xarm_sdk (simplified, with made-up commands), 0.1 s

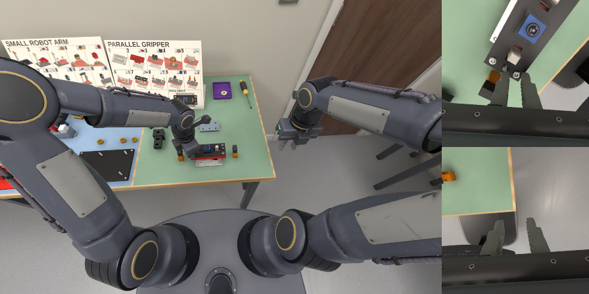R 337 -248 172, 0 0 -100, 0 -100 0, 32. L 385 87 78, 0 0 -100, -88 -47 0, 16. Base. Head -4 58. Camera 41 -5 671, 53 -4 -85, -7 -100 0
right.set_servo_cartesian([337.4, -248.3, 172.1, 179.8, -0.2, 0.2])
right.set_gripper_position(245)
left.set_servo_cartesian([385.4, 87.5, 77.6, -179.8, 0.0, -62.2])
left.set_gripper_position(125)
base.move(0.0, 0.0, 0.0)
head.move(-4.1, 58.1)

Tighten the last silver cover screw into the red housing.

right.set_servo_cartesian([337.0, -248.3, 172.2, 179.8, -0.2, 0.2])
left.set_servo_cartesian([384.2, 87.4, 77.1, -180.1, -0.3, -55.0])
left.set_gripper_position(187)
